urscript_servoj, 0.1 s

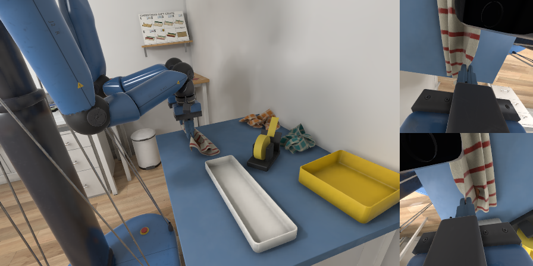R joints -35 2 101 0 -102 -56, 377 -3 73, 0 1 -100, 100 3 0, 2. L joints -17 -8 113 0 -104 -71, 371 128 81, 1 0 -100, -100 -4 -1, 3. Torso joints 742. Base. Camera 275 -688 397, 18 89 -42, 97 -24 -10
servoj([-0.6174, 0.0265, 1.7633, 0.0070, -1.7881, -0.9847]) # right
rq_move(248) # right
servoj([-0.2943, -0.1399, 1.9636, -0.0031, -1.8182, -1.2405]) # left
rq_move(247) # left
set_torso([0.742])
set_base([0.000, 0.000, 0.0000])

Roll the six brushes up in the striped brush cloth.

servoj([-0.6094, 0.0404, 1.7635, 0.0065, -1.8027, -0.9920]) # right
rq_move(255) # right
servoj([-0.2862, -0.1113, 1.9530, 0.0012, -1.8514, -1.2477]) # left
rq_move(241) # left
set_base([0.000, 0.000, 0.0001])
